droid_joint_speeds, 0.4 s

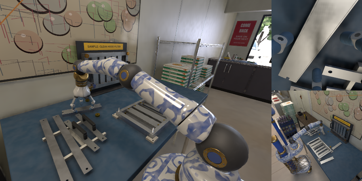R joints 2 66 19 35 -17 75 -153, 726 43 895, 9 1 -100, -95 31 -8, 78, tips 0 -47 147, 40 23 147, -40 24 147. Torso joints 502. Base. Camera 77 333 1301, 59 -71 -39, -75 -66 7

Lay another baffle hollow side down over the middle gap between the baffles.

[0.00, 0.06, -0.01, -0.01, -0.01, -0.05, 0.00, 0.60, 0.000, 0.031, 0.000, -0.026, -0.015, 0.000, 0.026, -0.016, 0.000, 0.000, 0.000, 0.000, 0.000]
